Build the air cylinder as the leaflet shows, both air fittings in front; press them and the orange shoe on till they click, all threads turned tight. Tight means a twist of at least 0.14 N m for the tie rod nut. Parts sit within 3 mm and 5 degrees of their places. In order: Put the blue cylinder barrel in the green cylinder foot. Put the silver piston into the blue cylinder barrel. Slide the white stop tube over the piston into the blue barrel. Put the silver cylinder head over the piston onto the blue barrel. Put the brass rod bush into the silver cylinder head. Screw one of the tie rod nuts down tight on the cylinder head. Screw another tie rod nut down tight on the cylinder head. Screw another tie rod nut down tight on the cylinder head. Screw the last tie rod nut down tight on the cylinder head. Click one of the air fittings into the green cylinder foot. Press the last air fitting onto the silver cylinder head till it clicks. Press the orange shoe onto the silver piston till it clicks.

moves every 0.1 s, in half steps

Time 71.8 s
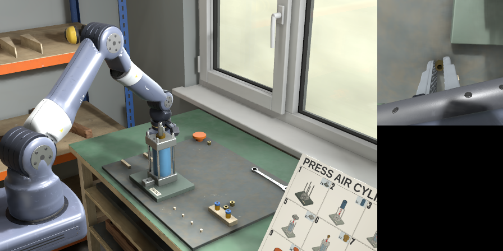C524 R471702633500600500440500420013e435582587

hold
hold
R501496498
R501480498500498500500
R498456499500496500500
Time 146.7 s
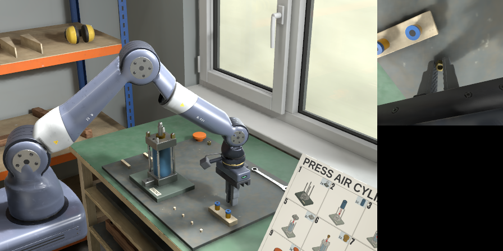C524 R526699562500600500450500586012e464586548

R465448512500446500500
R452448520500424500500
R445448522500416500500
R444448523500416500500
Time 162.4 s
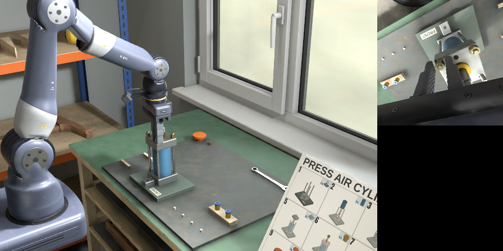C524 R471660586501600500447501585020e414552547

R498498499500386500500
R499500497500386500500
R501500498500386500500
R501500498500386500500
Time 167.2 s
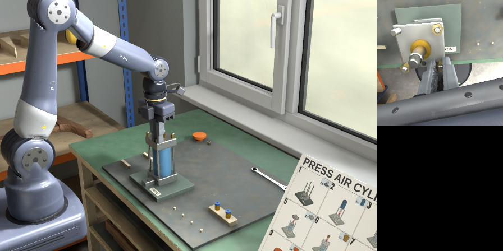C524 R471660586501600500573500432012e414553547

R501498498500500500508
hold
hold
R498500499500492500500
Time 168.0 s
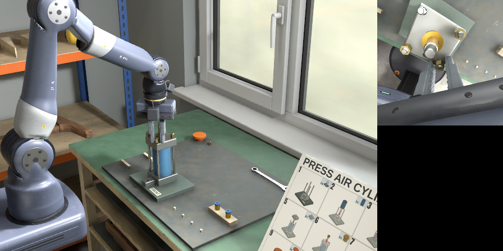C524 R471660585501600500600499494020e414552547

R500498500500384500500
R500500500500386500500
R498500499500386500500
R499500497500386500500
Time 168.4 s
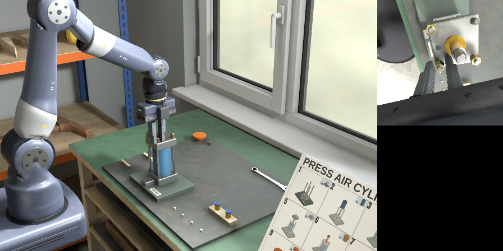C524 R471660586501600500569500572020e414553547

R501498498500386500500
R501498498500386500500
R500500500500386500500
R498500499500386500500
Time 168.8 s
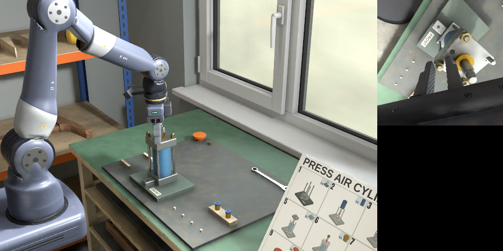C524 R471660586501600500489500599020e414552547

R498500499500386500500
R501498498500386500500
R501498498500386500500
R501500498500384500500
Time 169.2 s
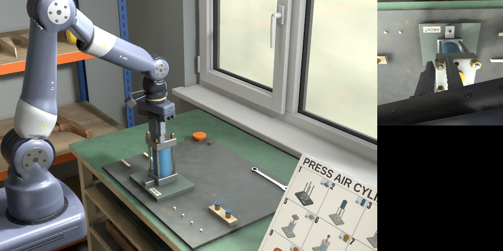C524 R471660586501600500417501555020e414552547

R498500499500384500500
R498500499500386500500
R501498498500386500500
R501498498500386500500
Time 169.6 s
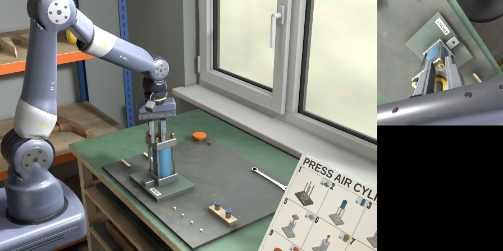C524 R471660586500600500404500471020e414553547

R500500500500386500500
R498500499500386500500
R501500498501386498500
R501498498501394498500
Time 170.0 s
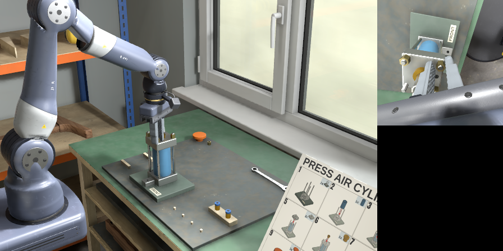C524 R471660586501600500460500409020e414553547

R499498497500434500500
hold
R500500500
hold
R500500500500500500480
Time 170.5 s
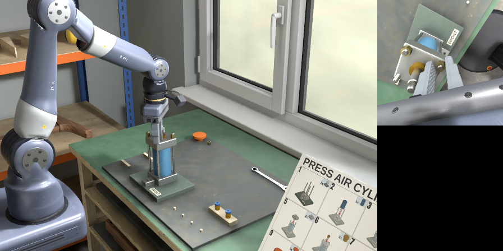C524 R471660586500600500478500402020e414553547

hold
hold
hold
R500498500500508500500
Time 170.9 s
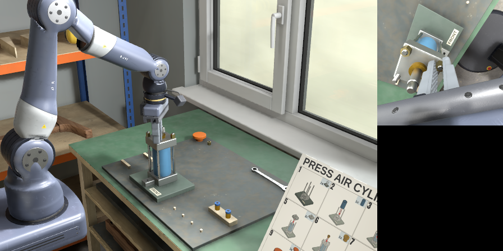C524 R471660585500600500478500402012e414553547

R500498500500548500500
R500498500500592500500
R500498500500612500500
R500498500501614498500
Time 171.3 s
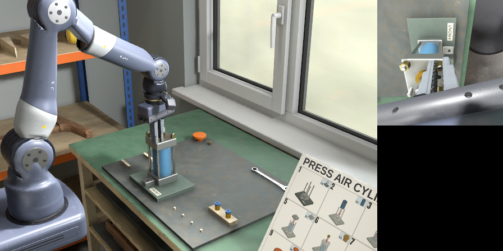C524 R471660585500600500428500430012e414553547

R500498500501616498500
R500498500500614500500
R500498500500614500500
R502498501500616500500
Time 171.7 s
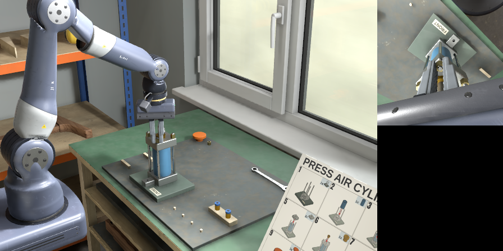C524 R471660585501600499400501510012e414553547

R502498501500616500500
R502498501501614498500
R502498501501614498500
R502498501501616498500
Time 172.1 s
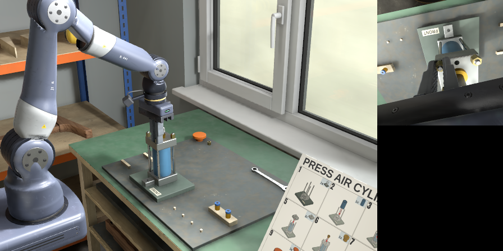C524 R471660585500600499443501582012e414553547

R502498501501616498500
R503498499501616498500
R503498499501614498500
R503498499501614498500
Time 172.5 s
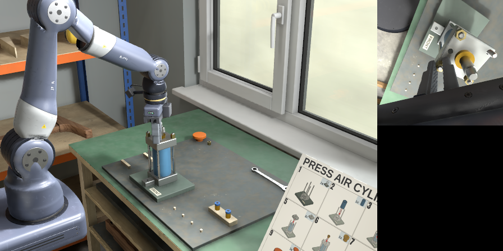C524 R470660586500600500528500596012e414553547

R503498499501614498500
R503498499501616498500
R503498499500614500500
R503498499500614500500
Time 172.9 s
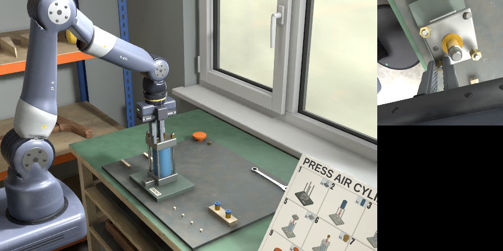C524 R471660586500600500591500541012e414553547

R501498498501616498500
R501498498500614500500
R501498498500614500500
R501498498500606500500
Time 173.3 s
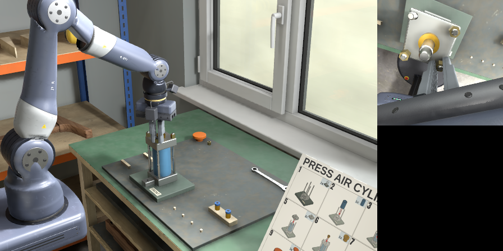C524 R471660586500600500590500457012e414553547

R501498498500566500500
R501498498500524500500
hold
hold
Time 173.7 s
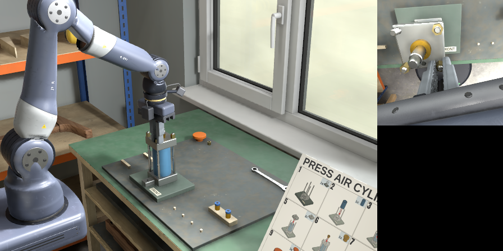C524 R471660586501600500573500432012e414553547

R501498498500500500510
R501498498500500500508
hold
hold
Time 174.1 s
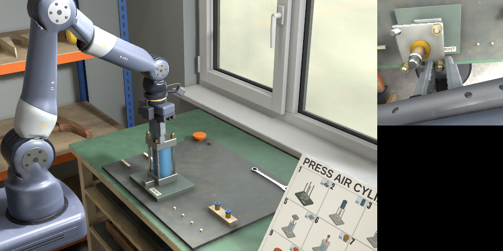C524 R471660586501600500573500432020e414553547

R498500499500476500500
R498500499500430500500
R499500497500400500500
R501500498500392500500
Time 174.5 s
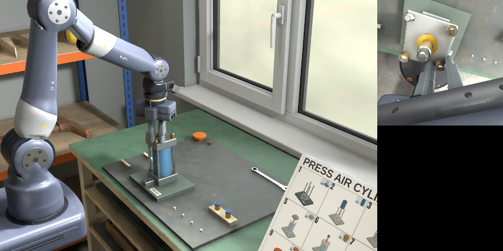C524 R471660586501600500596499471020e414553547

R500500500500390500500
R500498500500390500500
R499498497500390500500
R499500497500390500500
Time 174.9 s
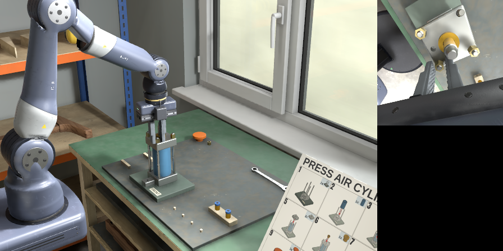C524 R471660586501600500586500551020e414553547

R500500500500390500500
R500498500500390500500
R499498497500390500500
R499500497500390500500
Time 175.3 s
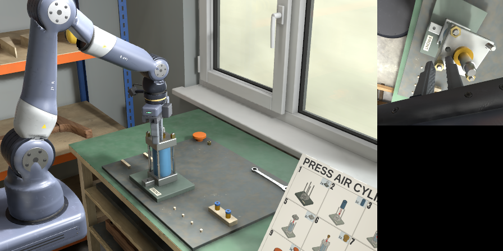C524 R471660586501600500519500598020e414553547

R500500500500390500500
R500500500500388500500
R501498498500390500500
R499498497500392500500
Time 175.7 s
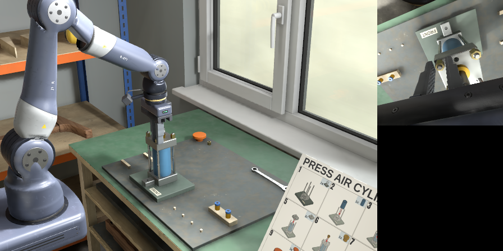C524 R471660586501600500440501580020e414553547

R498500499500390500500
R500500500500390500500
R501500498500390500500
R501498498500390500500
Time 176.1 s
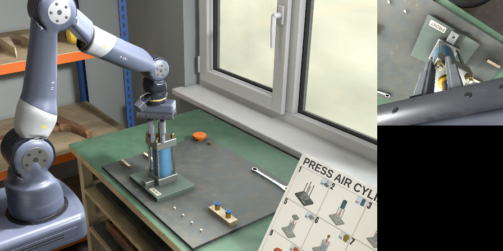C524 R471660586500600500400500508020e414553547

R499498497500416500500
R498500499500460500500
hold
hold
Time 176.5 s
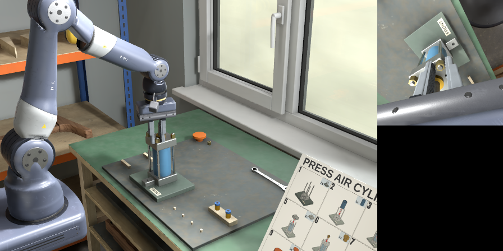C524 R471660586500600500404500470020e414553547

R501498498
hold
R501500498500500500480
hold
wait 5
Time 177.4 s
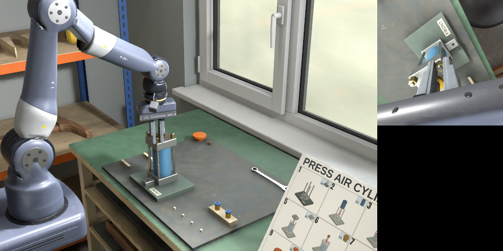C524 R471660585500600500405500470013e415553547

hold
R500498500501508498500
R500498500501546498500
R500498500500588500500
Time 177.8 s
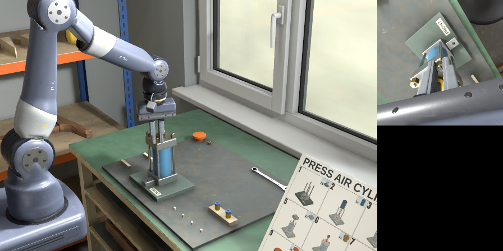C524 R471660585501600500401501485012e414553547

R500498500500606500500
R500498500500610500500
R502498501500610500500
R502498501500610500500
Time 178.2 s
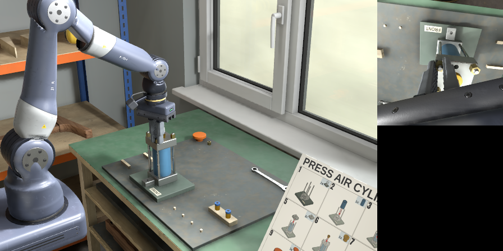C524 R471660585501600500422501562012e414553547

R502498501500610500500
R502498501500610500500
R502498501500610500500
R503498499500610500500
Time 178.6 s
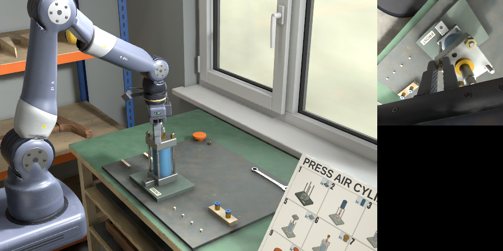C524 R471661586500600499494501600012e414553547

R503498499501612498500
R503498499501612498500
R503498499501610498500
R503498499501610498500
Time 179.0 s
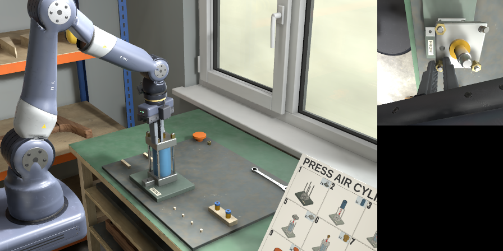C524 R471661586500600500570500571012e414553547

R503498499500610500500
R501498498501608498500
R501498498501596498500
R501498498500582500500
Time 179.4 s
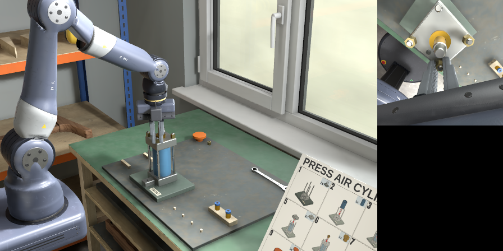C524 R471661586501600500600499500012e414553547

R501498498500564500500
R501498498500546500500
R501498498500526500500
hold
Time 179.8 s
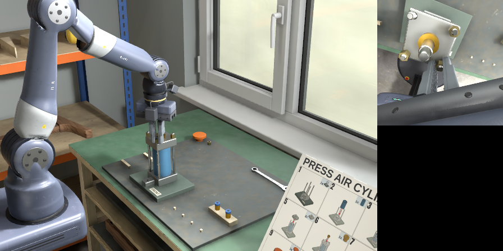C524 R471661586500600500594500465012e414553547

hold
R501498498500502500511
hold
hold
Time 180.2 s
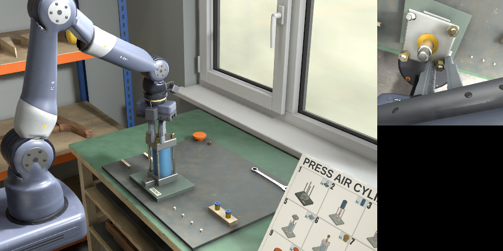C524 R471660586500600500593500464023e414553547

hold
hold
hold
R500496500500498500500
R500476500500496500500
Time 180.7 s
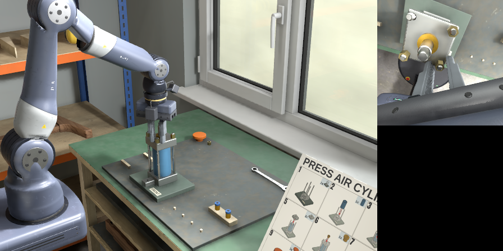C524 R471660586500600500594500465023e414553547

R498452499498490499500
R500424500498468499500
R504410506497446501500
R516432525496430500500
